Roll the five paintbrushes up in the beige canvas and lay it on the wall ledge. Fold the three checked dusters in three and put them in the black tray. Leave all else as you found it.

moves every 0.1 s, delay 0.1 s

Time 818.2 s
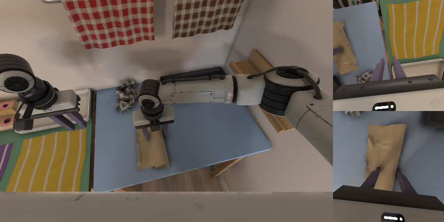C556 R489643313500600500598500518062e561558299 L421619313498600508402500479030e367534258 E500556

hold
R500500500500500500497
hold
R500500500500499500497
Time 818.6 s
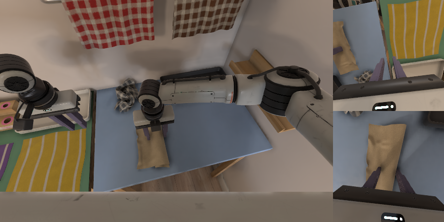C556 R489643313500600500598500518056e561558299 L421619313498600508402500479030e367534258 E500556

hold
R501500500500500500497
hold
R500500500500500500497
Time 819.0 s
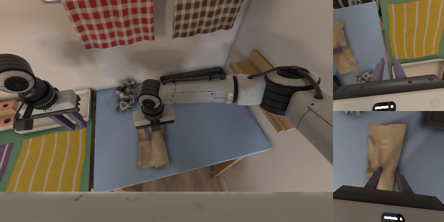C556 R489643313500600500598500519050e561558299 L421619313498600508402500479030e367534258 E500556

hold
hold
hold
R500500500500500500497
